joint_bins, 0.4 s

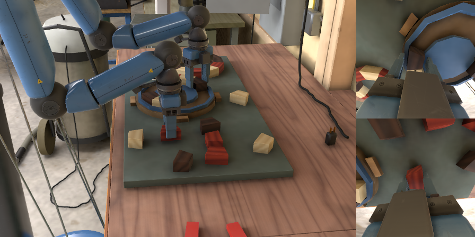R joints -10 3 109 0 -112 7, 440 -150 54, 1 0 -100, 5 -100 0, 38. L joints -9 23 86 0 -108 -51, 561 141 72, 0 0 -100, -87 -50 0, 57. Torso joints 843. Base. Camera 358 -1186 657, 9 87 -48, 99 -10 -1

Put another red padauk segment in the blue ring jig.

116 131 160 130 119 145 78 122 159 94 133 136 162 155 128 128 128 128
